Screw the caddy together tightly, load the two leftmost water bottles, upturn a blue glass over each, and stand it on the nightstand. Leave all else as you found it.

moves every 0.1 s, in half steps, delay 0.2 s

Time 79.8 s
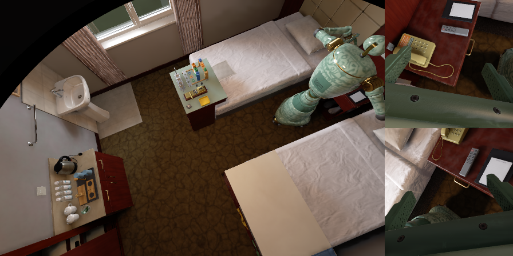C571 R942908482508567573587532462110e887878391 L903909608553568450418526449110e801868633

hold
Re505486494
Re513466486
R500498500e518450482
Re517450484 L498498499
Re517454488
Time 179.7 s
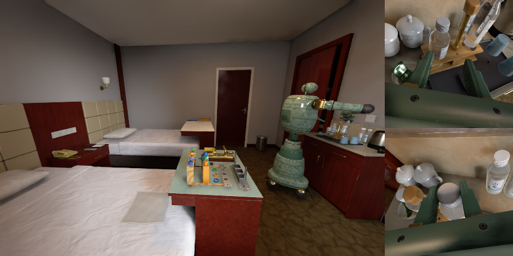C513 R985577640573557538538513408032e915530557 L956585688573547450444500417046e921526780

R498508502500500502500
R500508498
R500506494
R500504492
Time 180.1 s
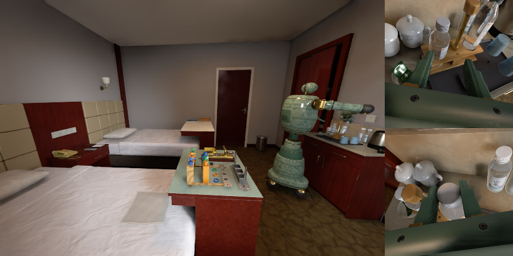C513 R985579641572558538538514408032e915531557 L956585688573547450444500417046e921526780

R500504494
R500506496
R500508498
R498506502
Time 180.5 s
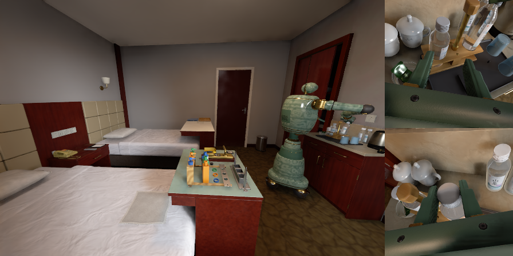C513 R986581640572558538538514408032e915531557 L956585688573547450444500417046e921526780

R496506504498500498500
R496506506496500498500
R496508506
R496506506498500500500
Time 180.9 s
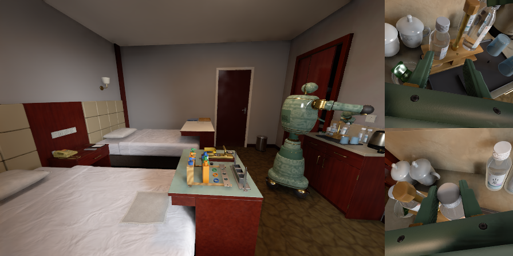C513 R985583640572558538538513408032e915533557 L956585688573547450444500417046e921526780

R496506506498500500500
R496506506498500498500
R496508504496500498500
R496506504496500498500
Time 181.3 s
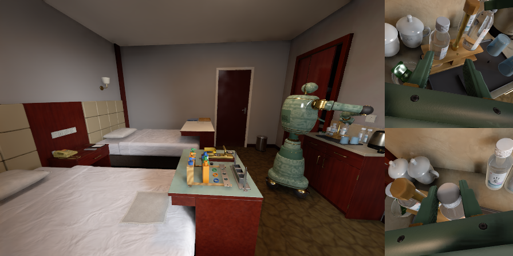C513 R985584641572559536538511408032e916534559 L956585688573547450444500417046e921526780

R496506504
R496508506498500498500
R496508506496500498500
R496506506
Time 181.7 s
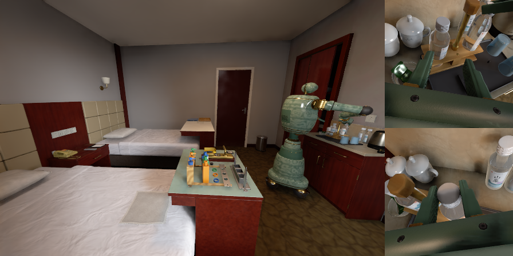C513 R985587642573559535538508408032e917536560 L956585688573547450444500417046e921526780

R496506504496500498500
R496506504
R496508504496500498500
R496508504
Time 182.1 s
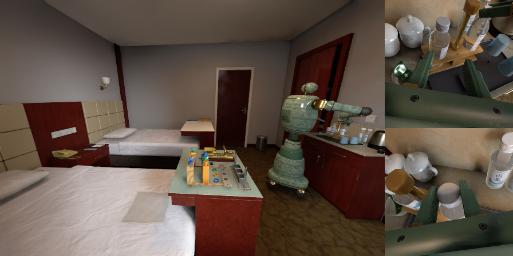C513 R984589643574559533538505408032e917537561 L956585688573547450444500417046e921526780

R496508506496500498500
R496506504
R498506504
R498508502
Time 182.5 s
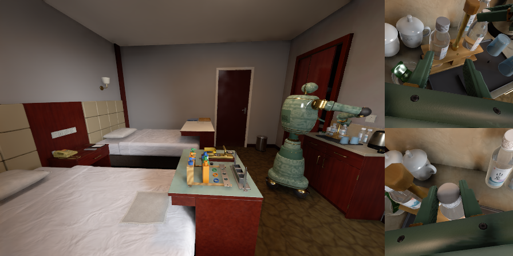C513 R984591644574559532538502407032e918538563 L956585688573547450444500417046e921526780

R498508500
hold
R498500500
hold
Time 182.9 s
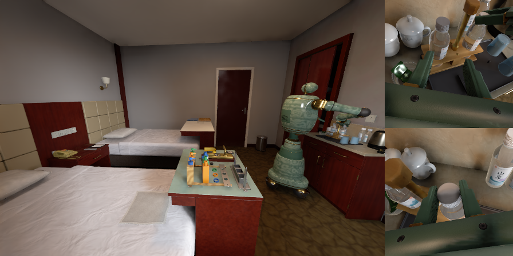C513 R984593644574559532538502407032e918540563 L956585688573547450444500417046e921526780

hold
R498500500498500500530 L500500500500500500527
hold
hold
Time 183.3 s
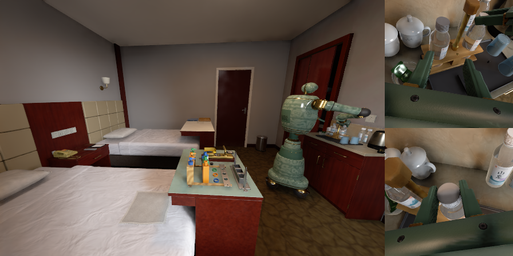C513 R984593644574559532538502407033e918540563 L956585688573547450444500417047e921526780

L498498500
R494486498 L496504486
R484464492 L494512464502502500500
R476446474 L492522436502504502500
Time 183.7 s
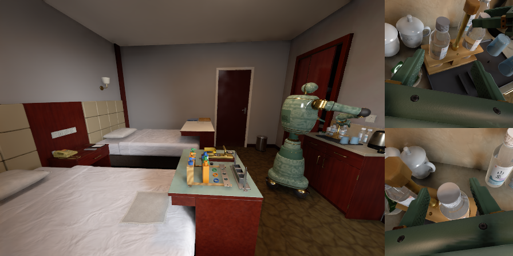C513 R983593644574559531538501407062e918539563 L956585687573547450444500417073e922527779

R474442450502498498500 L488528412504504502500
R478446424502496496500 L486532396504504502500e552540394
R480454408502494496500 L484534394504506504500e542536392
R482458400502494496500 L484534394502506504500e532534394
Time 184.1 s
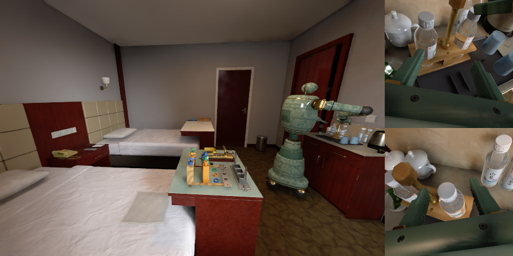C513 R979582637575558532539501408062e911532553 L954590673571549450442501419073e931534762

R482460398502494496500 L484534396502506504500
R482460400502494496500 L484534398502506504500
R482460400500494494500 L484534398504506504500
R484464410500494496500 L484534396504506504500
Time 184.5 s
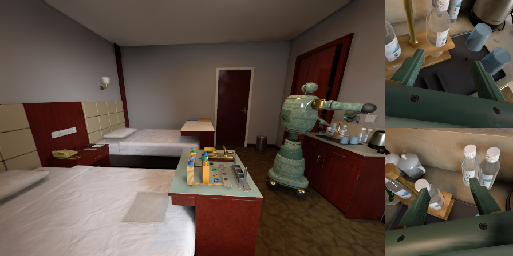C513 R975573617575555536543501410062e892525538 L951597651568552448439500421073e936541740

R488472432502496496500 L484534394504506504500
R494482458 L484536396502506504500e484520398
R498494482 L486536398502506504500
L488530412
